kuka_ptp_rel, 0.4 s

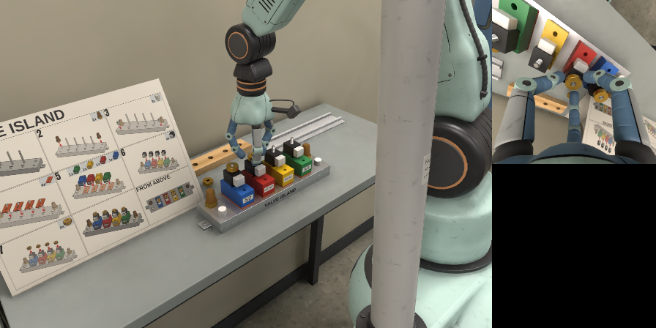R joints -9 10 125 -2 37 -81, 360 63 116, 0 1 -100, -3 100 1, 34, tips 0 -25 147, 22 12 146, -21 13 147. Torso joints 280. Base. Camera -241 555 586, 66 -52 -54, -63 -77 -3

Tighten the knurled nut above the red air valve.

PTP_REL {A1 -0.05, A2 -0.08, A3 0.17, A4 -0.03, A5 -0.16, A6 -50.62}
GRIP(34.4)
